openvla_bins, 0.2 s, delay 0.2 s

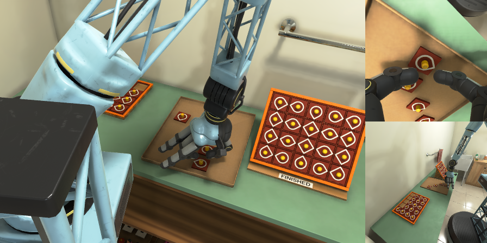R 59 107 1010, -16 68 72, -97 3 -24, 22, tips 0 -24 158, 30 122 159, 0 22 160, -30 119 162. Camera 772, 4 -76 -64

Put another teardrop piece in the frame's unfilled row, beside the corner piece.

128 133 134 128 128 128 18 128 129 128 128 128 128 128 126 128 128 128 128
